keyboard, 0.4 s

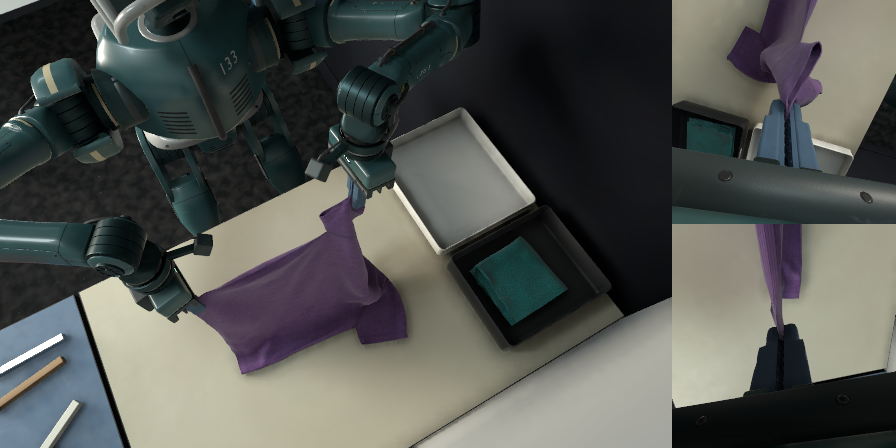R -249 779 198, 22 97 -12, 59 -23 -78, 3. L 17 703 351, -5 98 -19, -51 14 85, 3. Base. Camera 1807, -2 92 40, 100 2 0

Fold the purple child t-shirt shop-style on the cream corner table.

R> x3 L> x2
